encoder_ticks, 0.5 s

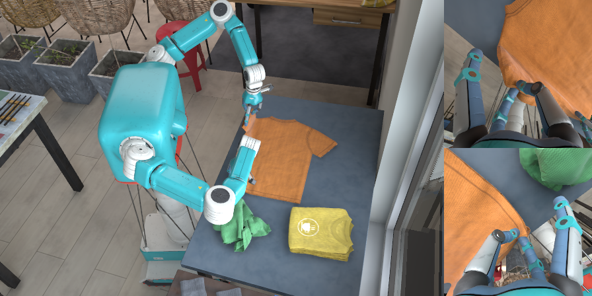R joints 74 48 -76 111 100 -82 -88, 342 -138 62, -31 9 -95, -91 27 32, 0, tips 0 -5 123, 75 0 122, 0 8 124, -75 0 122. L joints 109 50 -110 107 -66 65 49, 409 172 120, -12 3 -99, 95 -29 -13, 0, tips 0 5 123, 75 0 122, 0 -7 123, -76 0 122. Torso joints 413. Base. Camera 483 -1149 1369, -11 66 -74, 99 4 -12
2886,2594,1184,3310,3181,1116,1041,0,0,-5,123,75,0,122,0,8,124,-75,0,122,3290,2621,800,3270,1296,2783,2602,0,0,5,123,75,0,122,0,-7,123,-76,0,122,413,0,0,2048

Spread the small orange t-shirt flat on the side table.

2859,2571,1204,3180,3282,1071,919,0,0,25,96,75,0,121,0,-33,81,-75,0,122,3232,2506,828,3022,1351,2868,2477,0,0,-26,95,75,0,121,0,33,81,-75,0,122,413,0,0,2048
